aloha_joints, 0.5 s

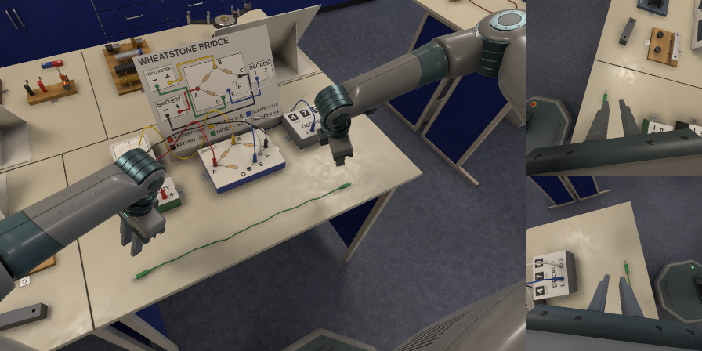R joints 93 31 -113 108 77 -88 9, 574 -225 128, 7 -34 -94, -93 31 -18, 24. L joints 89 50 -107 110 72 -90 -5, 570 369 131, 4 34 -94, 92 35 17, 24. Torso joints 833. Base. Camera 171 249 828, 51 -29 -81, -46 -89 3
[1.560, 0.870, -1.870, 1.918, 1.251, -1.570, -0.085, 0.18, 1.625, 0.546, -1.969, 1.892, 1.352, -1.533, 0.162, 0.18, 0.833, 0.000, 0.000, 0.000]

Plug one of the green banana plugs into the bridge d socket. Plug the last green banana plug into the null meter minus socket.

[1.521, 0.684, -2.005, 1.843, 1.218, -1.769, -0.167, 0.18, 1.594, 0.392, -2.119, 1.837, 1.381, -1.702, 0.038, 0.18, 0.831, 0.000, 0.000, 0.000]
